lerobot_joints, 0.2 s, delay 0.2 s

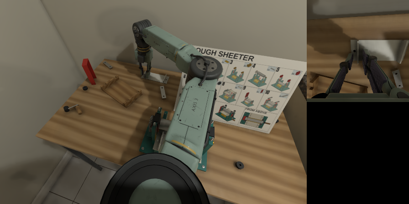R joints 29 94 -90 70 -86 92 60, 849 69 830, -1 0 -100, -31 -95 0, 26. Torso joints 618. Base. Head 2 52. Camera 231 2 1340, 62 2 -79, 3 -100 0
{"j1.pos": 29.1, "j2.pos": 94.3, "j3.pos": -89.7, "j4.pos": 70.4, "j5.pos": -85.7, "j6.pos": 91.8, "j7.pos": 59.6, "grip.pos": 22, "t1.pos": 617.5, "forward.pos": 0.0, "left.pos": 0.0, "turn_left.pos": 0.0, "pan.pos": 1.6, "tilt.pos": 52.0}

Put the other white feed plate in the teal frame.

{"j1.pos": 29.3, "j2.pos": 93.8, "j3.pos": -90.1, "j4.pos": 70.8, "j5.pos": -86.2, "j6.pos": 91.1, "j7.pos": 59.8, "grip.pos": 0, "t1.pos": 617.6, "forward.pos": 0.0, "left.pos": -0.1, "turn_left.pos": 0.0, "pan.pos": 1.5, "tilt.pos": 52.0}
